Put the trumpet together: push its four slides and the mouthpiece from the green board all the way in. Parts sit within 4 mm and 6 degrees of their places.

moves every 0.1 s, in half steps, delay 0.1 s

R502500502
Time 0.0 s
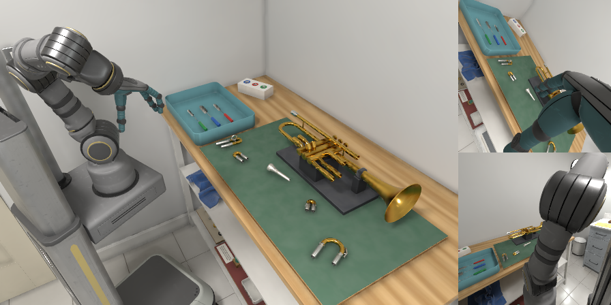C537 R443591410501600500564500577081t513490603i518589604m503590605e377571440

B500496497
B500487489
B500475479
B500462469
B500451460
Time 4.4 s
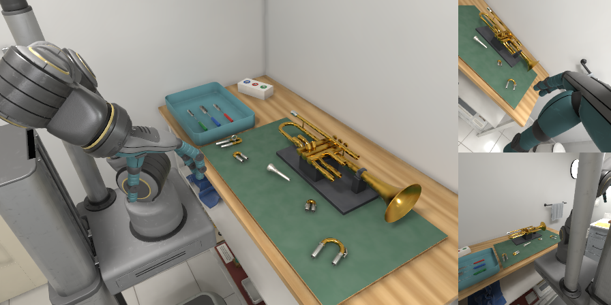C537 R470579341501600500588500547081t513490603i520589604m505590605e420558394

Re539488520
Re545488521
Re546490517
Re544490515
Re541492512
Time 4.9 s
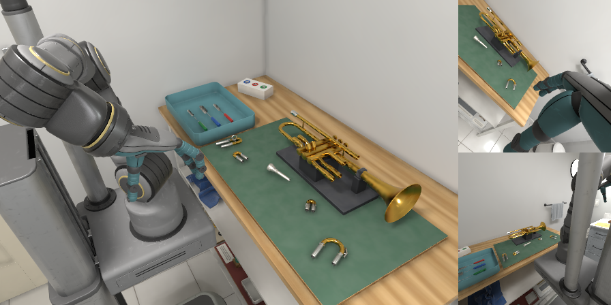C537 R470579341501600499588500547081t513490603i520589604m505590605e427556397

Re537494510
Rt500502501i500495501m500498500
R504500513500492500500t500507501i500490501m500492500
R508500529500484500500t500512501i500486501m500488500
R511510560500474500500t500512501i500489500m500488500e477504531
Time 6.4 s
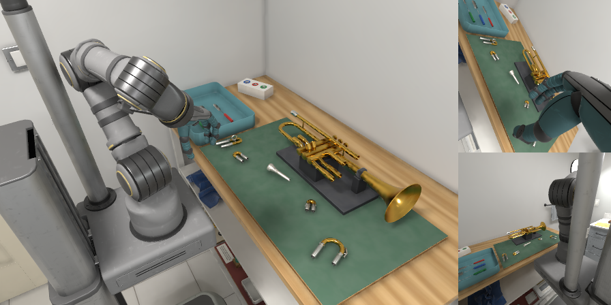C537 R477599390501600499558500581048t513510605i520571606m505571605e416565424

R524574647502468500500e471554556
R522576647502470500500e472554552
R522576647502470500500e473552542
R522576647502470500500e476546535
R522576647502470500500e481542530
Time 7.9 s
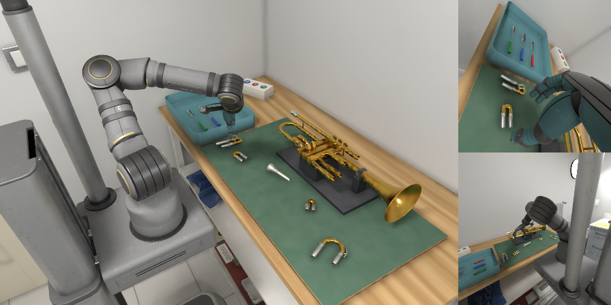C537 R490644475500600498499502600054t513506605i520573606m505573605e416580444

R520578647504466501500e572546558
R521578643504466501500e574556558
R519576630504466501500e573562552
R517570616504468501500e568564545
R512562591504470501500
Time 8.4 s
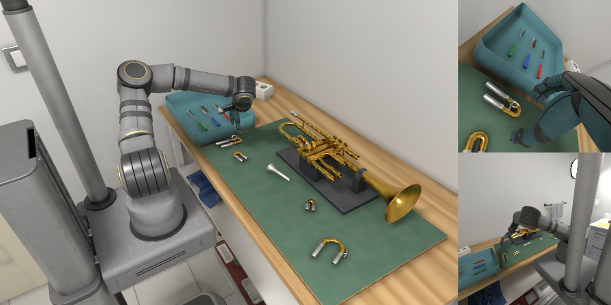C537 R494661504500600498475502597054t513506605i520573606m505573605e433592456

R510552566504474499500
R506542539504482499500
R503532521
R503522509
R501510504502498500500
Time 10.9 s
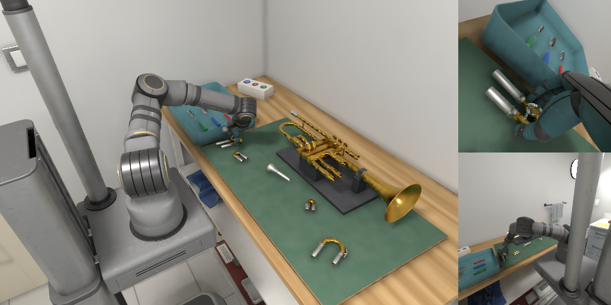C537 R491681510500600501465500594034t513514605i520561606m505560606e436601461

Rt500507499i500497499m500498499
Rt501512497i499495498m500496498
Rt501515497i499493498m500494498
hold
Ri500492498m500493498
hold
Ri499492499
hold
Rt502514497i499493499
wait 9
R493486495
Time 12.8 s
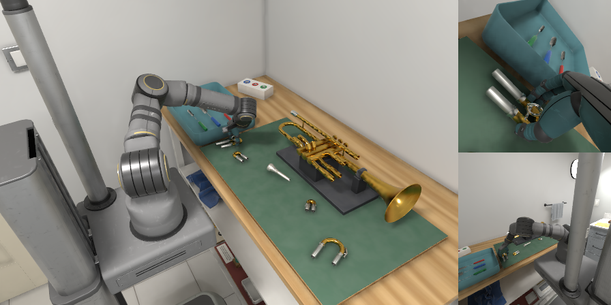C537 R491681510500600500465500594032t513515604i520559605m506559605e436602461

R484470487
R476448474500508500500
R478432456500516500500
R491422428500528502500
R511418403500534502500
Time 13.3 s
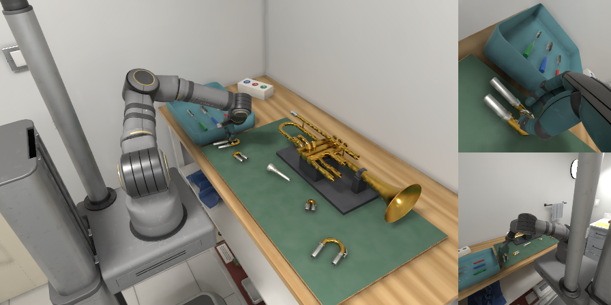C537 R487673505501600500469500595014t514527602i519553604m505554603e431596458

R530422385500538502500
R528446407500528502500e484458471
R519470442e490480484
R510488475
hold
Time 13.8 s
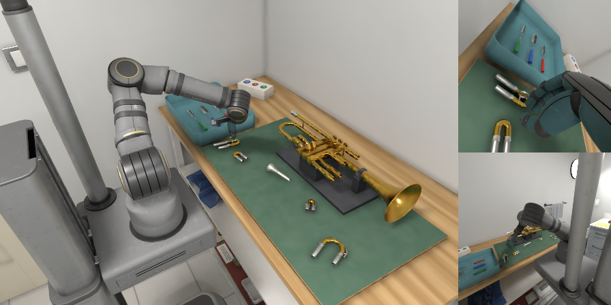C537 R491662489500600501488499599011t515529601i519553604m505553603e426586452

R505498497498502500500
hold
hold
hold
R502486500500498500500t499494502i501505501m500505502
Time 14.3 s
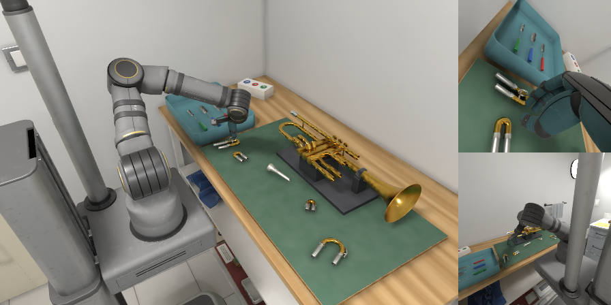C537 R491661489500600500489500599011t515529601i519553604m505553603e426586452

R503478509500494500500t498486503i501511501m500511502
R505486535500486500500t498481503i500516501m500515502
R507504562500476500500t499480501i500517500m500517500
R507524586500470500500t500485500i500514500m500513500
R508538594502468500500i500508500m500508500
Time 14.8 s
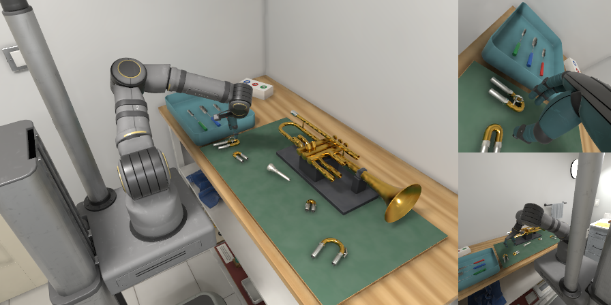C537 R492660494500600500481501598050t513509605i520571605m505571605e427586452

R507544584502470500500
R506546566502474500500
R504540541
R503534521
hold
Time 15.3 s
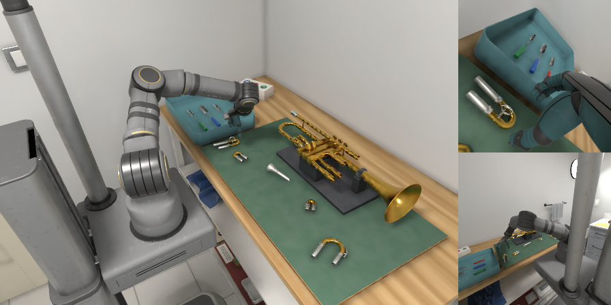C537 R493668509500600500464500593061t513503604i520576605m505576605e436595458

R502512502
hold
hold
hold
hold
R495508493500502500500t500507500i500495500m500495500
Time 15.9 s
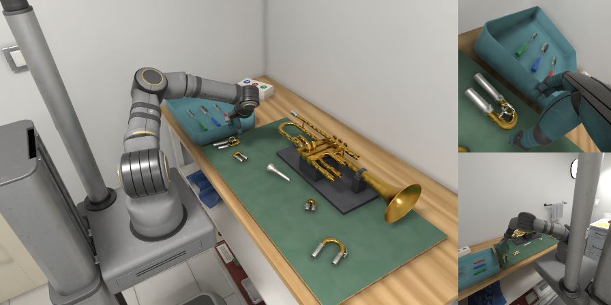C537 R493671509500600500463500593061t513502604i520576605m505576605e437596459

R487518490500504500500
R480534487500506500500t500506500i500495500m500495500
R478544487500506500500t500505500i500495500m500495500
R483548489500506500500t500505500i500495500m500495500
R489542492i500495500m500495500
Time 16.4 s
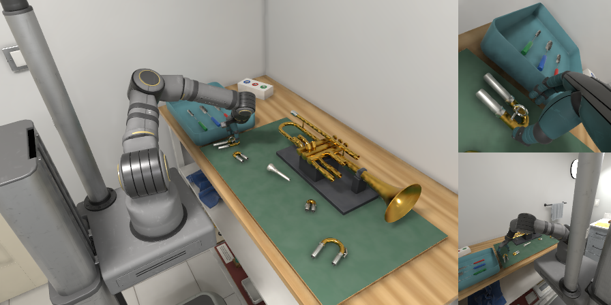C537 R490676508500600500466500594046t513510604i520569605m505569605e435597459

R495530495t500504500i500495500m500495500
R498518498t500504500i500495500m500495500
R500510498i500495500m500495500
Rt500503500i500495500m500495500
Rt499500500i500499500m500499500
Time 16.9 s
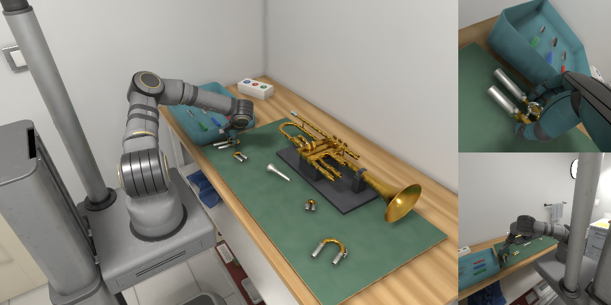C537 R488681507500600500467500594034t513515604i520562606m505562606e434599460

Rt500506499i500498499m500498499
Rt500511498i499495499m500496498
Rt501514498i499494499m500494498
hold
Rt501514498i500493499m500494499
Rm500493499
hold
Rt501514497
hold
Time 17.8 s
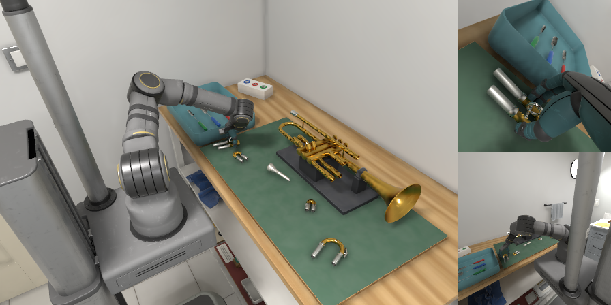C537 R489681507500600500467500594032t513516604i520561605m506560605e434599460

hold
hold
Rt500514497
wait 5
R500486500
R500470498500502502500
R503450492500506502500
R507432481500512500500
R511414469500520500500e471456475
R514402460500524500500
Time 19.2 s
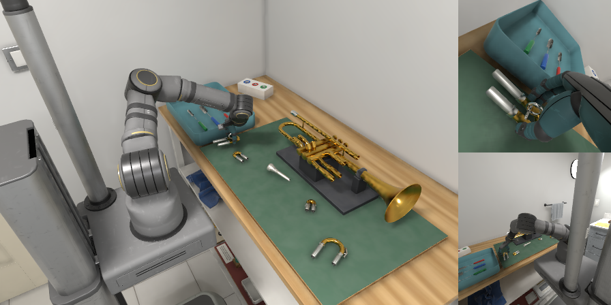C537 R489675506500600500470500595032t513516604i520561605m506561606e433596458

R515398454500526502500
R515404452500526502500
R515418456500524502500
R514434462500522500500
R510456471500518500500
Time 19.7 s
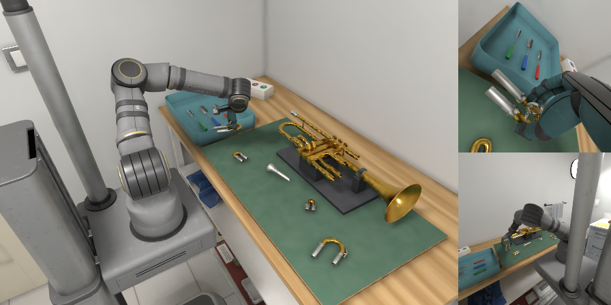C537 R491657498500600500486500599032t512516604i520561605m506561606e427586452

R507476481500514500500
R506490487
hold
R503498496
hold
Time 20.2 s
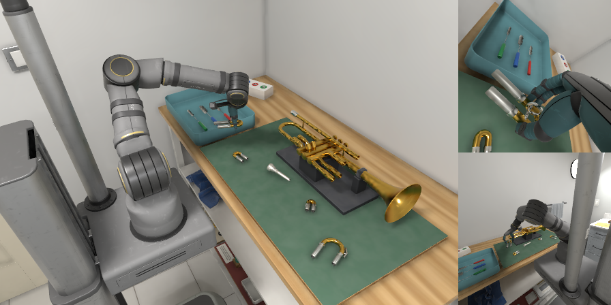C537 R492651495500600500495500600032t512516604i520561605m506561606e425583449

hold
R502498498
R503492496500502500500
R505482495500504500500
R509468491500506500500e503474482
R514452486500510502500e509458469
R521438479500512502500e515444456
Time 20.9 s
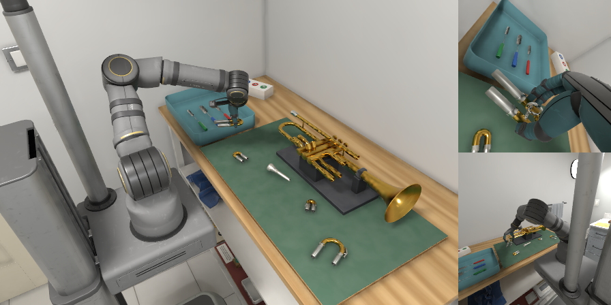C537 R493648494500600500497500600032t512516604i520561605m506561606e425580447

R529426470500516500500e519436442
R539414459500520500500e525428429
R551406447500524500500e533424416
R565400433500530500500e541424403
R582400415500534500500e551428390
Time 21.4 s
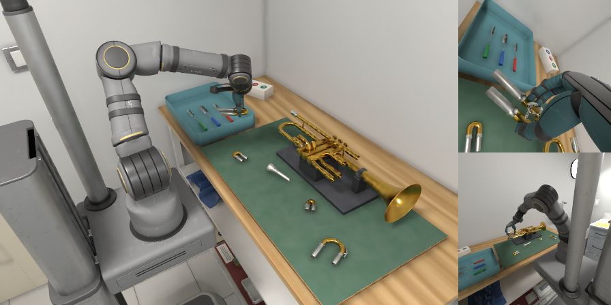C537 R498635489500600500507500600032t512516604i520561605m506561606e428569437

R601402396500540500500e563436378
R623408371500548500500e574446370
R647424344498556500500e585460365
R658448328498560502500
R656476327498558502500
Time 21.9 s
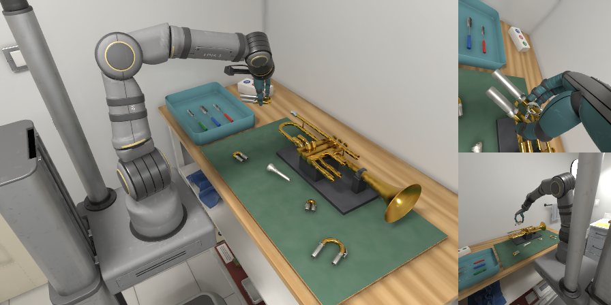C537 R518616468500600500534500594032t512516604i520561605m506561606e440557413

R649502330500556500500
R644526336500554498500e592526376
R640554339498552498500e590540388
R631576346498550500500e589552396
R617596356498546500500e583558407
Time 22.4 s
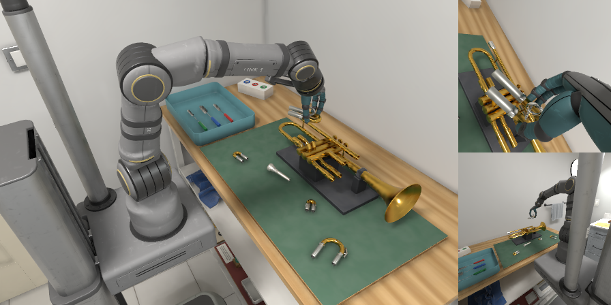C537 R549617433500600500569500572032t512516604i520561605m506561606e463560383

R600606372498540500500e573562420
R583610391498534500500e565564433
R566606411498528500500e555560444
R553596431498524498500e545554456
R538582449498518498500e533546467
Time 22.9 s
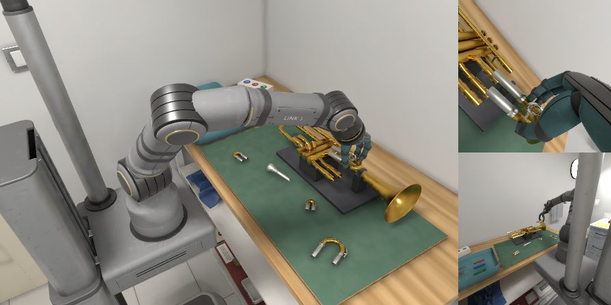C537 R567635411499600500584501554032t512516604i520561605m506561606e474570371

R526562463498512498500e524534477
R515540478e514522486
R508520489500504500500e507512493
R503508496500502500500
hold
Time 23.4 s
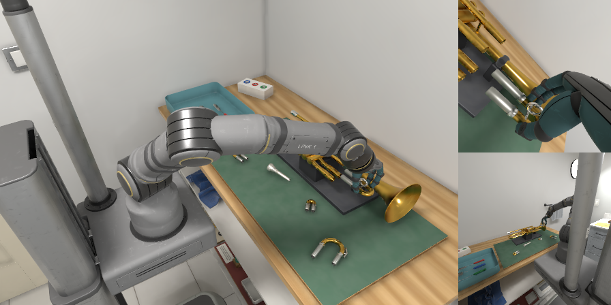C537 R572647404500600500588500547032t512516604i520561605m506561606e479577367

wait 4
R500500502
hold
hold
hold
R504518503
R509538505500502498500
